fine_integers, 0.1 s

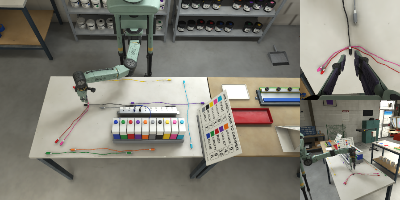R 753 -350 101, -1 -9 -100, 100 -8 -1, 24. Base. Camera 1556 51 1434, -51 4 -86, 3 100 3
75336,-35021,10072,22695,20887,-1070,2449,0,0,0

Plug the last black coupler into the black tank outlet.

75414,-34946,9515,22593,20970,-981,2450,2,8,1
